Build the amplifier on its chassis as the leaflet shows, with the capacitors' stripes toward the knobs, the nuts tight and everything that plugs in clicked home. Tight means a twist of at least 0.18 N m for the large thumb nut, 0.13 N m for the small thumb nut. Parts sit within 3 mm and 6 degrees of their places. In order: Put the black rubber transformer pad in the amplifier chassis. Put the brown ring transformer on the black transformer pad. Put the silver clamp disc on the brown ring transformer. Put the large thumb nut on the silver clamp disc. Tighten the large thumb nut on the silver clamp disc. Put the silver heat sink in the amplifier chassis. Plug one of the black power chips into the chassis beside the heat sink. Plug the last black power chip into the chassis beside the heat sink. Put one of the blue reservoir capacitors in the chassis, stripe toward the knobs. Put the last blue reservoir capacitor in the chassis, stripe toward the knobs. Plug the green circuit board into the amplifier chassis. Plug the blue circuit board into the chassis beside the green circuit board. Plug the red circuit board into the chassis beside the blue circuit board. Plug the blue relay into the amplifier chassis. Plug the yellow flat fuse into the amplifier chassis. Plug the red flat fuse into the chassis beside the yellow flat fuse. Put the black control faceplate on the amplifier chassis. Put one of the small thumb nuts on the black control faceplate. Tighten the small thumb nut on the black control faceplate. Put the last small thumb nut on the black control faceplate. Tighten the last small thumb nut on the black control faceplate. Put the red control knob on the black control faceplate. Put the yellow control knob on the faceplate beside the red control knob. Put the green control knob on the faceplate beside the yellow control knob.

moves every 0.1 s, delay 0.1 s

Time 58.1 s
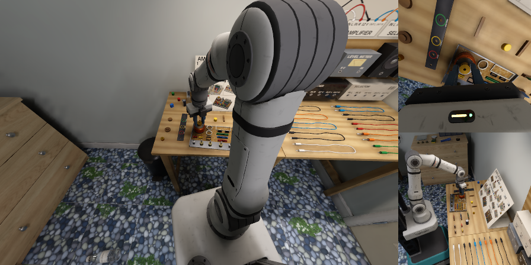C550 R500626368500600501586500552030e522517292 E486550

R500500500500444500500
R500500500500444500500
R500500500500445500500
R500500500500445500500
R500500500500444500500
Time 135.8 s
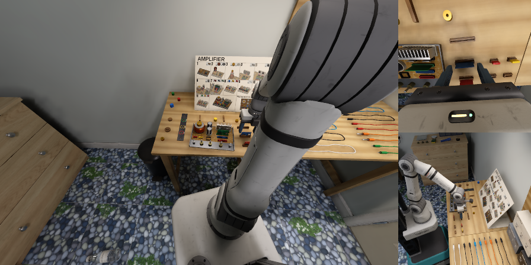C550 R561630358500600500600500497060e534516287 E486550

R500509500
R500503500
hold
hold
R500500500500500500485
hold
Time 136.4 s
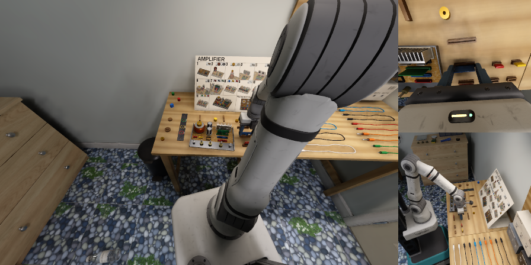C550 R561634357500600500600500497052e535516290 E486550

hold
hold
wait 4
R500494500
R500486500
R500477500
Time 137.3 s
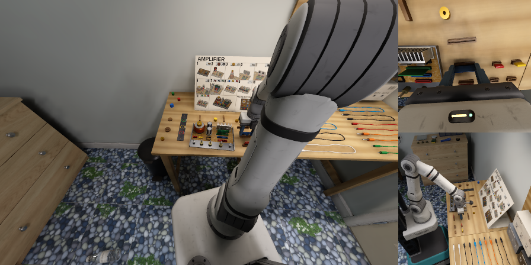C550 R561634357500600500600500497047e535516289 E486550

R497472500
R488474498499501500500
R476480497499502500500
R463488496499503500500
R454495495498503500500
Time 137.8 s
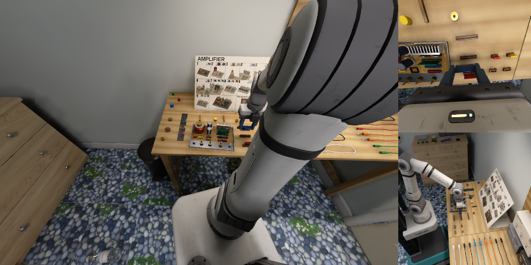C550 R556621357500600500600500495047e531515281 E486550

R451503495498503501500
R454509495499504501500
R465515495499504501500
R477519497
R490519499499501501500
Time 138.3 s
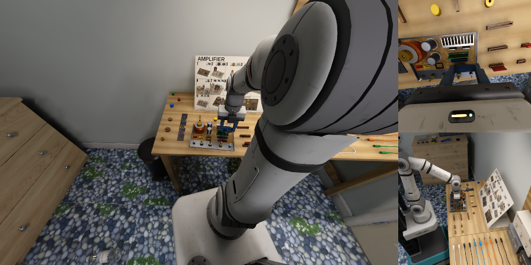C550 R533623355501600498599499489047e529515277 E486550

R497514500
R500507500
R500502500
hold
hold
R500501500501500500500
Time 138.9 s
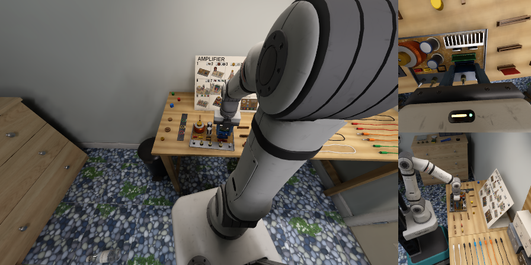C550 R530629354500600497599500488047e529515281 E486550

R500503500502500500500
R500507500
R500510500
R500509500
R500506500
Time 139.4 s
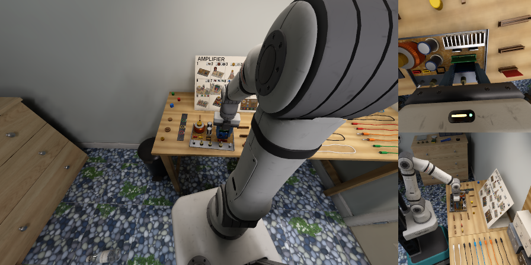C550 R530632354500600498599500488047e529515282 E486550

hold
hold
R500501500
R500500500500500499514
R500500500500500500510
hold
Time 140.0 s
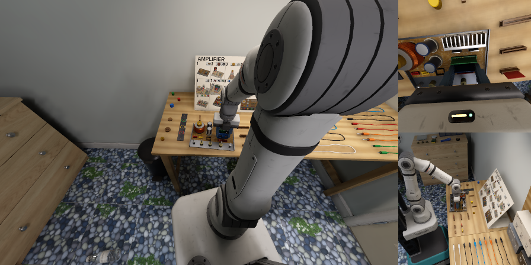C550 R530633354500600498599500488047e529515283 E486550

hold
hold
hold
hold
hold
R500493500
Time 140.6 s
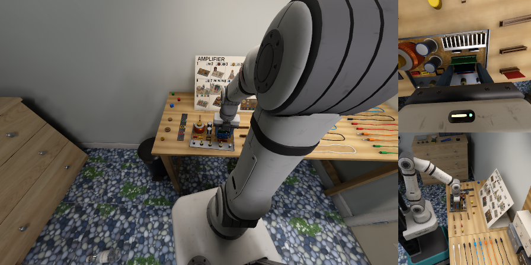C550 R530633354500600498599500488057e529515283 E486550

R501485500
R503480499500499500500
R507480497
R520485492501498500500
R534490487501497500495
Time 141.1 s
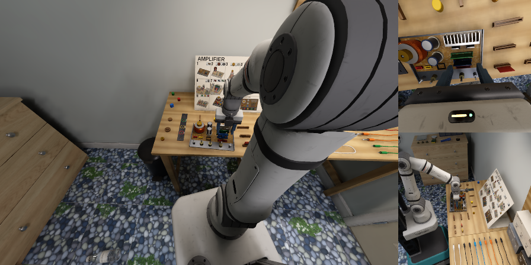C550 R533625353500600499599500489057e529515277 E486550

R545496482500496500500
R548499481500496499500
R545503482501496499500
R538505485501497499500
R525507491500498499500
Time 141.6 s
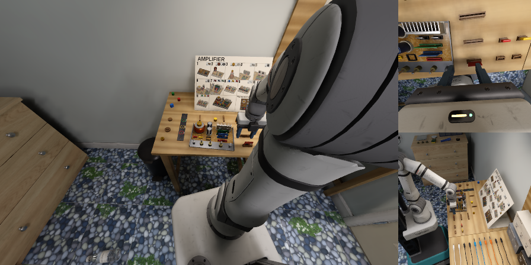C550 R555624345499600500600501496052e528515271 E486550

R514508495500498499500
R505506498
hold
R500500500
hold
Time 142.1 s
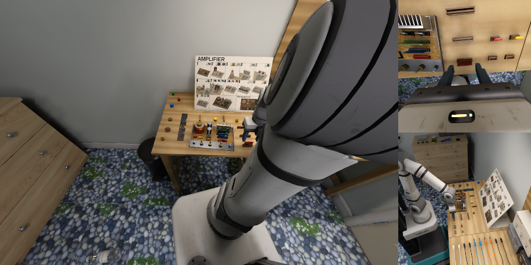C550 R560627342500600500600500498052e529515272 E486550

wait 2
R500505500500501500500
R500510500
R500514501
R500516500500500500492
R500514500
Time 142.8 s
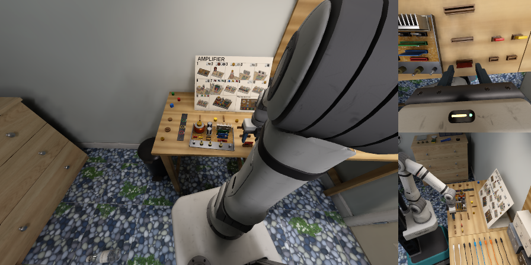C550 R561630343500600500600500497052e530515275 E486550

R500509500
hold
hold
R500500500500500500485
hold
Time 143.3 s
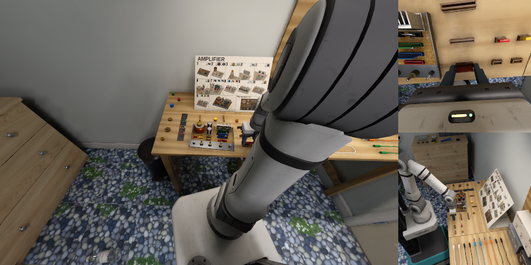C550 R560634343500600500600500497040e531515278 E486550

hold
hold
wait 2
R500494500
R500488500
R500484500
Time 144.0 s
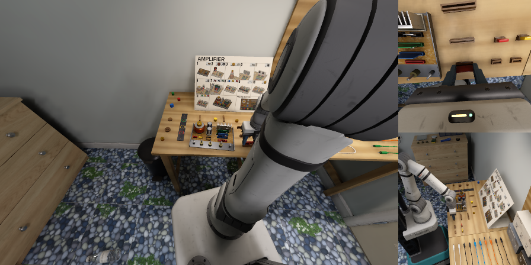C550 R560633342500600500600500497039e531515277 E486550

R498483501
R489487502499501500500
R479492504499502500500
R467497507499503500500
R458498509499503501500
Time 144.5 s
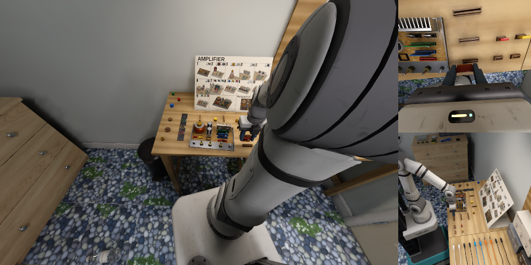C550 R554626344501600499600499495039e528515272 E486550

R454499509499503501500
R456501509499503501500
R463503508499503501500
R472505506499503501500
R484507503
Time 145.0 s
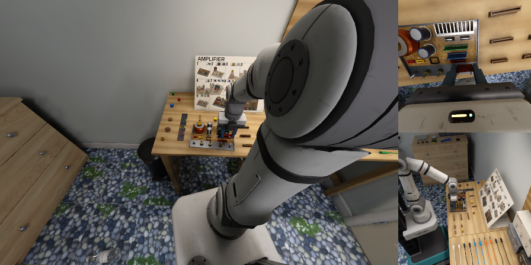C550 R533627348501600497599499490039e529515273 E486550

R493508502
R498505501
hold
hold
hold
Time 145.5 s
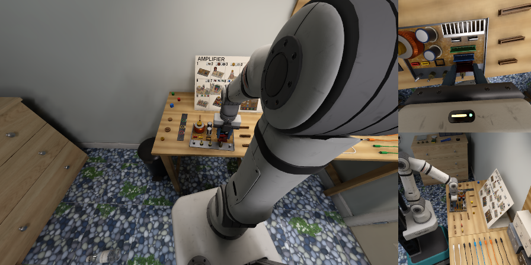C550 R530629349500600497599500489039e528515276 E486550

R500503500
R500505500
R500508500
R500509500
R500508500
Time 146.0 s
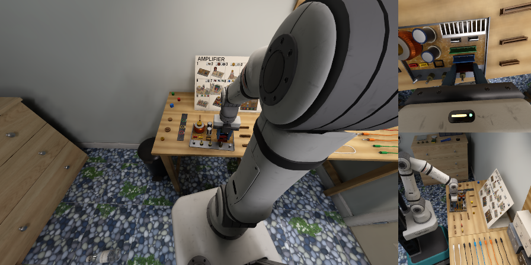C550 R530632349500600497599500489039e528515277 E486550

R500505500
hold
hold
R501502500
R501501500500500500514
R501500500500499500510
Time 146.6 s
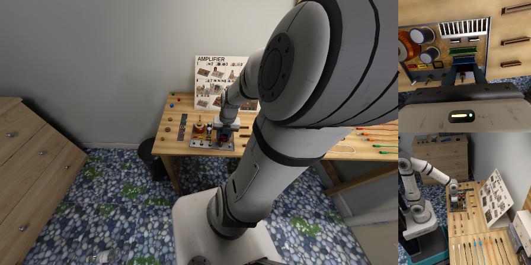C550 R530633349500600497599500489039e529515279 E486550

hold
hold
hold
hold
R500493500
R499484500
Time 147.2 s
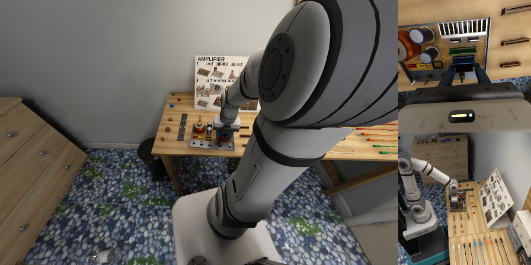C550 R530633349500600497599500489049e529515278 E486550

R498475501500499500500
R495471504500497500500
R485474515500494500500
R473481526500491500483
R464490535500489500500
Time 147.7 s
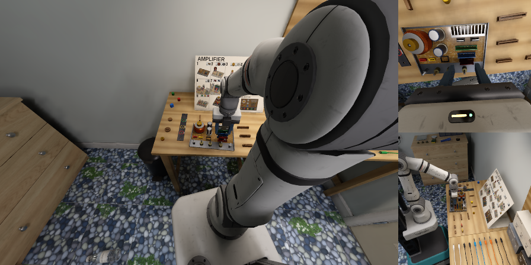C550 R527621352500600498600500494049e528515273 E486550

R460495539501488501500
R459499540501487501500
R459500540500487501500
R458500540500488501500
R458500540501488501500
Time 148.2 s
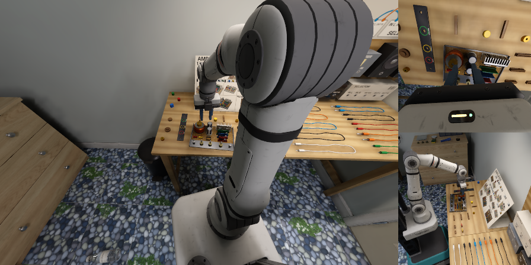C550 R507618371500600498599500516032e524517291 E486550

R459501540501487501500
R459501540501487501500
R459500540501487501500
R459500540501488501500
R459501540501488501500
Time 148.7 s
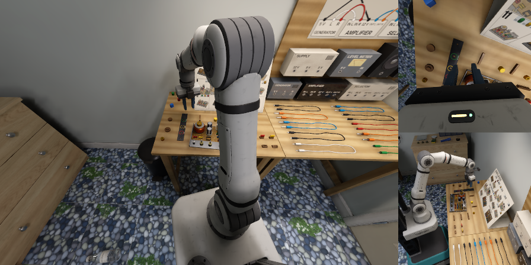C550 R485618392500600498593500538032e514524312 E486550

R459504540501487500500
R459508539501487500500
R461513538501488501500
R468521531501489501500
R477525522501491501500
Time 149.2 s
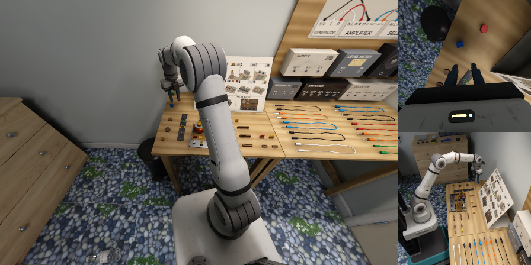C550 R463621413500600499582500558032e501539331 E486550

R488523512501494500500
R496516505501497500500
R500508500501498501500
hold
hold
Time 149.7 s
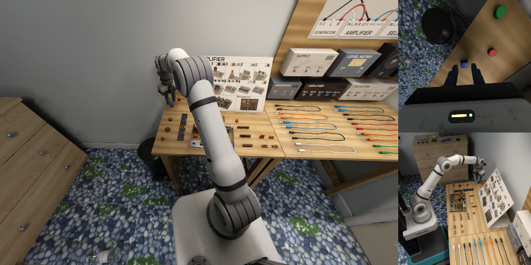C550 R457631419500600500575500566032e496547338 E486550

hold
R500503500
R500507500500501500500
R499511500
R500513500500501500492
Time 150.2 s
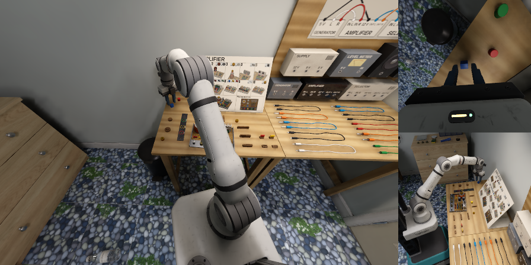C550 R457633419500600500576500566032e496547338 E486550

R500511500
R500507500
hold
hold
R500500500500500500486
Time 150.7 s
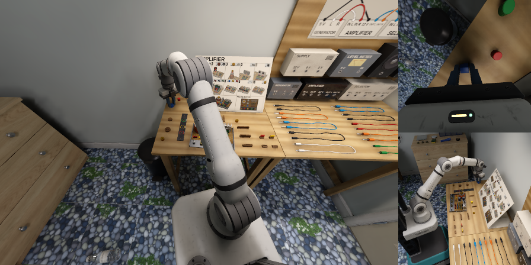C550 R456637419500600500576500565024e495548339 E486550

hold
hold
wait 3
R500493500
R500484500
R501470499500501500500
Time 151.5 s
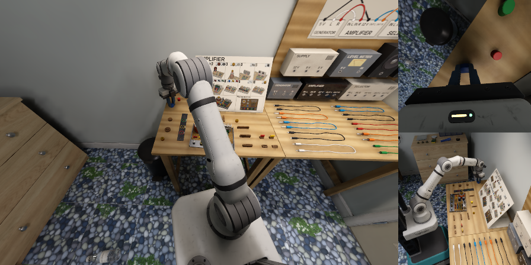C550 R456637419500600500576500565019e495548339 E486550

R503461496500503500500
R510459487500507500500
R519463477500510500500
R527472468500512499500
R532481463499513499500
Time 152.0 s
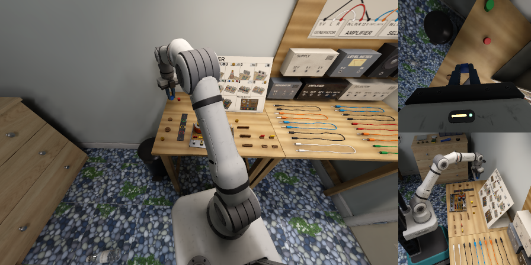C550 R461619414499600501582500558019e500539331 E486550

R534488459499514500500
R535492458499514500500
R536496457500513500500
R536498458500513499500
R536499458499513499500
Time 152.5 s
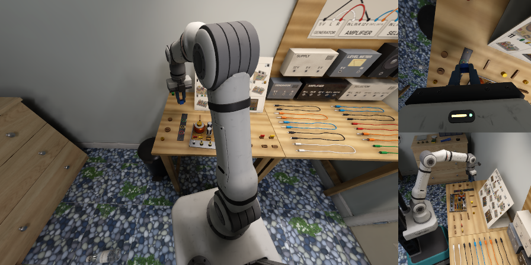C550 R478612393499600501593500536019e512524311 E486550

R535500458499513499500
R535502458499513500500
R535503457500513500500
R535507458500513500500
R534511459499513499500
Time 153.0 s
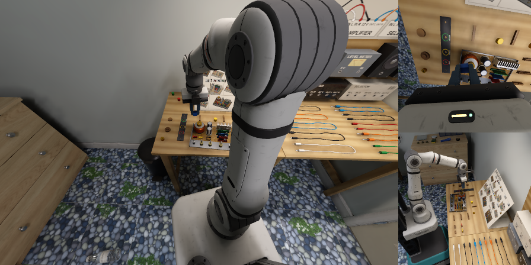C550 R497613371499600501599500513019e523516289 E486550

R531519463499513499500
R526526469499512499500
R517532480500510500500
R509533491500507500500
R503526497
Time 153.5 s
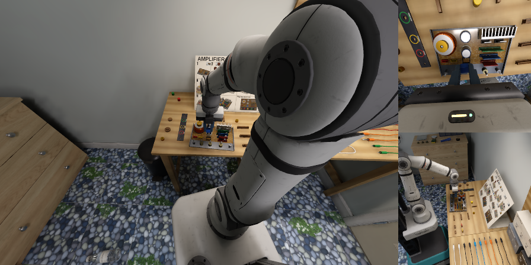C550 R512626353500600500599500490019e527515278 E486550

R501516499
R500507499
hold
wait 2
R500500501
R500501501
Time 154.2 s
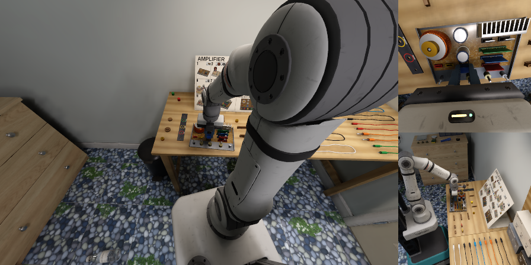C550 R512632352500600500599500488019e527515281 E486550

R500503500
R500505500
R500508500
R500508500
R500506500
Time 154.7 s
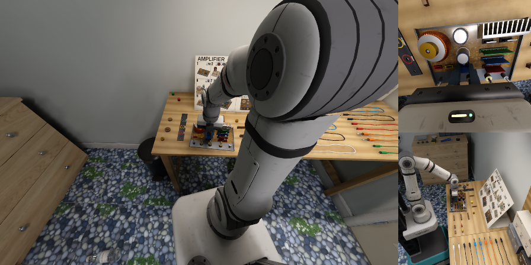C550 R512635353500600500599500488019e526515283 E486550

R500504500
hold
hold
R500502500
R500501500500500499514
R500500500500500499510
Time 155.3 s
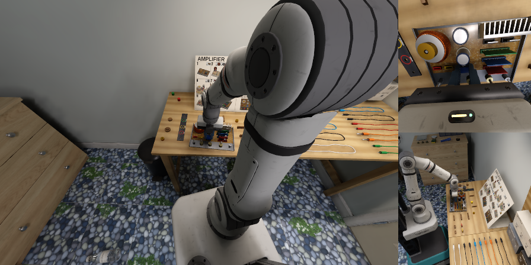C550 R512635353500600500599500488019e526515283 E486550

hold
hold
R500500500
hold
hold
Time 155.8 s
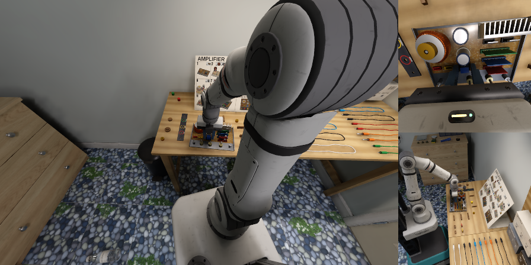C550 R512635353500600500599500488029e526515283 E486550

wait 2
R500492500
R501484500500501500500
R507476500500506500500
R516472501500513500488
R532476501500519500500
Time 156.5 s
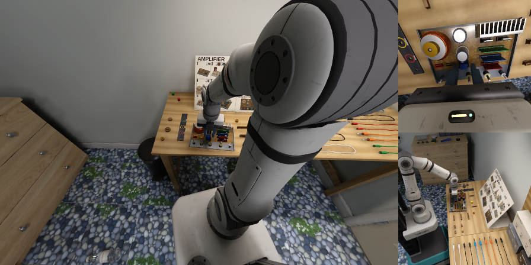C550 R513629353501600500599500485029e527515279 E486550

R546483501500524500500
R554491502500526500500
R556496502500527500500
R557499502499527499500
R557500502499527499500
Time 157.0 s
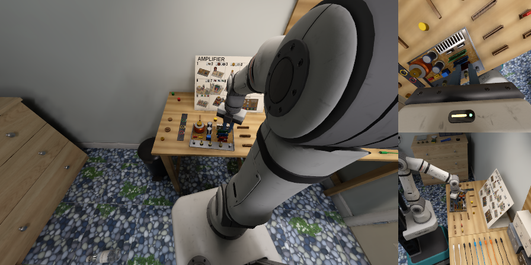C550 R537621354499600501584501446017e529515273 E486550

R557500502500526499500
R557501502500526499500
R557501502500527499500
R557502503500527499500
R557504502500527499500
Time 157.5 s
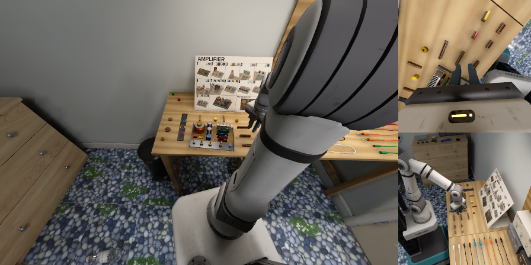C550 R566621354499600500549500413017e533515281 E486550

R556509502500526499500
R548515502500523499500
R537519502499520499500
R522519501499514499500
R510515501500509499500
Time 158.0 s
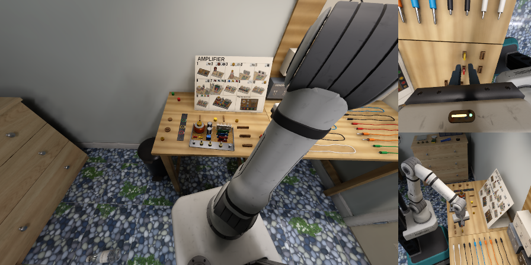C550 R592626355499600500507500400017e544518292 E486550

R502508500
hold
hold
hold
R500503500
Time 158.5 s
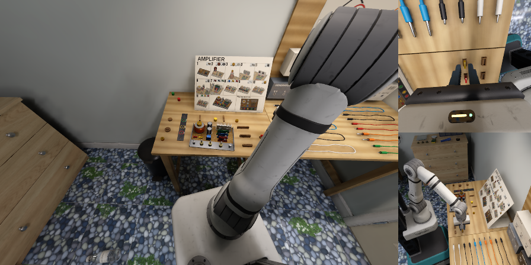C550 R595631355500600500499500400017e547519295 E486550

R500507499500501500500
R500511499
R500512500500500500493
R500510500500500500500
R500507500
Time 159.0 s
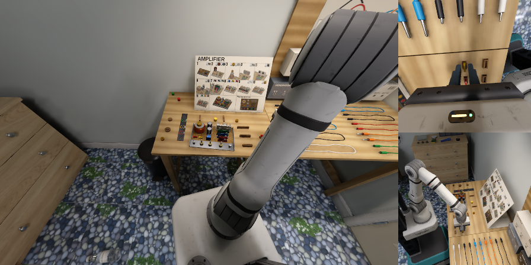C550 R595635355500600500498500400016e548520297 E486550

hold
hold
R500499500500500500490
hold
R500500500
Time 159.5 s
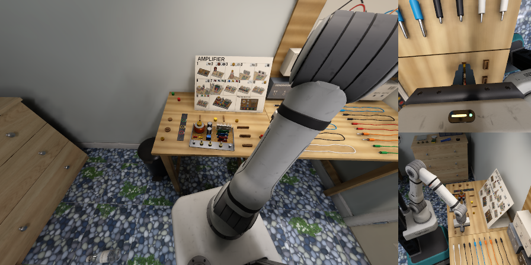C550 R595636355500600500498500400004e549520297 E486550

hold
hold
hold
R500492500
R499483500
R493472500
